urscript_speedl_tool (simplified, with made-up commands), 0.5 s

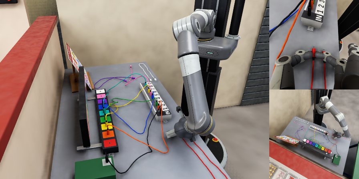R 209 726 879, -15 72 68, 93 -14 34, 4, tips 0 -16 158, 30 113 166, 0 12 161, -30 108 170. Base. Camera 1535, -1 48 88, 100 1 0

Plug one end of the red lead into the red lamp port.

speedl(in_tool([0.000, 0.000, 0.001, 0.00, 0.00, 0.00]), a=5)
rq_move(255)
set_thumb([0.000, 0.014, -0.011])
set_index([0.000, -0.023, 0.012])
set_middle([0.000, -0.019, -0.017])
set_ring([0.000, 0.000, 0.000])
set_base([0.000, 0.000, 0.000])
